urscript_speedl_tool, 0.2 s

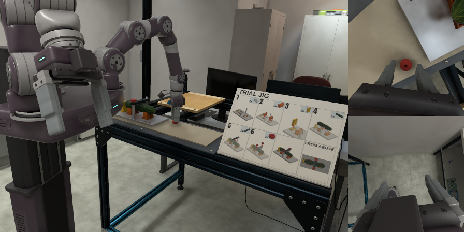R -147 150 408, 30 88 -36, -50 -17 -85, 94. L 26 437 1313, 0 100 -1, -23 1 97, 50. Base. Camera 477, 1 31 95, 100 -4 0

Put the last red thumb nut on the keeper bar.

speedl(in_tool([0.000, 0.000, 0.000, 0.00, 0.00, 0.00]), a=5) # right
rq_move(0) # right
speedl(in_tool([-0.002, 0.000, 0.071, 0.00, 0.00, 0.00]), a=5) # left
rq_move(119) # left
set_base([0.000, 0.000, 0.00])
